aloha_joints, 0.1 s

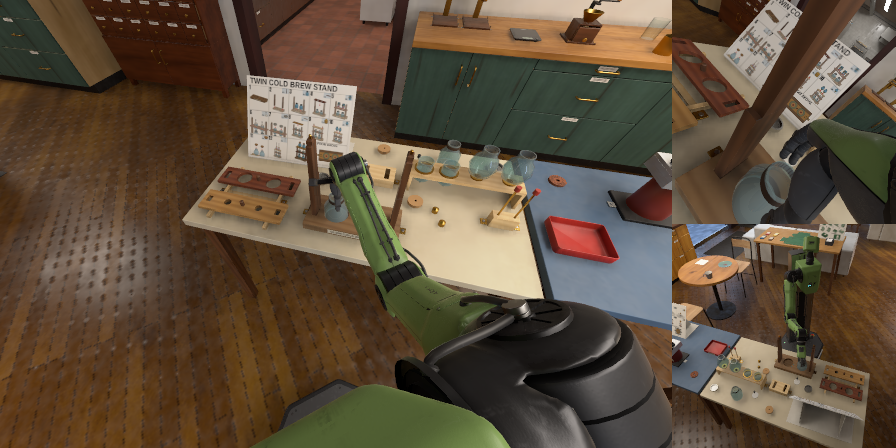R joints 29 12 84 -78 18, 631 -274 94, 0 1 -100, 93 -36 -1, 70, tips 15 4 124, 24 89 125, 7 89 125, -10 40 66. Torso joints 667. Base. Head -25 52. Camera 118 -32 685, 56 -26 -79, -42 -91 0
[0.509, 0.210, 1.467, -1.370, 0.321, 0.73, 0.015, 0.004, 0.124, 0.024, 0.089, 0.125, 0.007, 0.089, 0.125, -0.010, 0.040, 0.066, 0.667, 0.000, 0.000, 0.000, -0.437, 0.909]

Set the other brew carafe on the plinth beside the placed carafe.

[0.513, 0.211, 1.477, -1.385, 0.320, 0.73, 0.015, 0.004, 0.124, 0.024, 0.089, 0.125, 0.007, 0.089, 0.125, -0.010, 0.040, 0.065, 0.667, 0.000, 0.000, 0.000, -0.437, 0.909]
